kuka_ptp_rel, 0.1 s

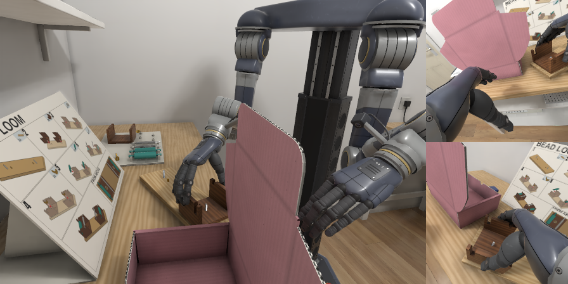R joints -14 12 -15 101 -7 -63 46, 505 16 68, 17 41 -90, 98 -14 12, 96, tips 16 -8 123, 22 107 123, 5 104 126, -12 106 122, -28 106 101. L joints 34 7 -1 113 45 -88 -30, 441 258 107, 18 -31 -93, -95 20 -25, 96, tips 15 12 123, 21 -106 124, 4 -106 125, -13 -107 122, -28 -104 102. Torso joints 578. Base. Camera 869 392 391, -67 -66 -34, -71 70 3

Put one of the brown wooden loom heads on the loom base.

R: PTP_REL {A1 -0.05, A2 -0.07, A3 -0.05, A4 -0.02, A5 -0.10, A6 0.09, A7 0.11}
R: SET_thumb({thumb_x 0.2, thumb_y -1.1, thumb_z 0.0})
R: SET_index({index_x -0.7, index_y 1.7, index_z -1.4})
R: SET_middle({middle_x 0.1, middle_y 1.9, middle_z -1.0})
R: SET_ring({ring_x 0.0, ring_y 1.7, ring_z -1.3})
R: SET_little({little_x 0.0, little_y 2.0, little_z -1.0})
L: PTP_REL {A1 0.02, A2 -0.04, A3 0.01, A4 0.08, A5 0.02, A6 -0.03, A7 0.00}
